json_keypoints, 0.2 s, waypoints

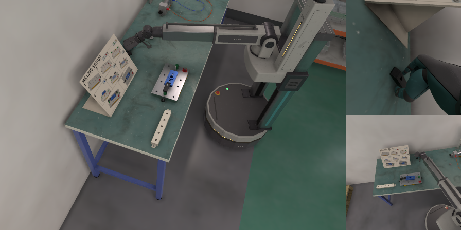R 982 -45 15, 28 -41 -87, 82 57 0, 19, tips 15 21 122, 15 74 123, 6 36 87, -8 31 78, -18 32 70. Base. Camera 788 1432 1415, -7 -55 -83, -100 2 7
{"arm": {"points": [947.6, 4.4, 118.9, 965.7, -55.8, 14.9, 997.8, -33.5, 14.9], "thumb": [15.1, 20.9, 121.8], "index": [14.8, 73.7, 123.2], "middle": [6.3, 36.3, 86.7], "ring": [-8.4, 31.3, 78.0], "little": [-18.4, 32.3, 70.4]}, "base": [0.0, 0.0, 0.000]}

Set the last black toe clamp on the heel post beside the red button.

{"arm": {"points": [947.9, 4.3, 118.3, 967.8, -54.7, 14.2, 996.3, -34.8, 14.2], "thumb": [15.1, 23.9, 121.8], "index": [15.3, 66.7, 122.7], "middle": [6.2, 36.0, 86.4], "ring": [-8.4, 31.2, 77.5], "little": [-17.7, 32.6, 70.0]}, "base": [0.0, -0.2, 0.000]}
